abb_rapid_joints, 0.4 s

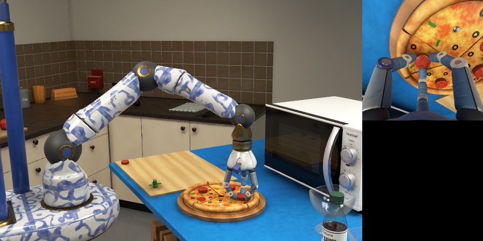R joints 0 48 -41 80 33 64 -153, 555 -229 41, 0 0 -100, -29 96 0, 27, tips 0 -22 147, 19 11 146, -17 10 146. Torso joints 588. Base. Camera -159 -1321 579, 41 88 -22, 90 -43 -2
MoveAbsJ [-0.1,48.3,-41.3,80.1,33.4,63.9,-153.5], vmax, fine, tool0;
g_MoveTo 26.9;
Set_thumb [0.0,-22.0,146.8];
Set_index [19.2,11.1,146.0];
Set_middle [-17.3,10.3,146.1];
Set_torso [587.8];
Set_base [0.0,0.0,0.0];

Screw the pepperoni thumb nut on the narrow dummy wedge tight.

MoveAbsJ [-4.7,51.8,-50.3,80.1,41.2,67.2,-109.0], vmax, fine, tool0;
g_MoveTo 10.6;
Set_thumb [0.0,-9.2,141.7];
Set_index [7.3,3.5,140.3];
Set_middle [-5.5,3.0,139.9];
Set_torso [586.9];
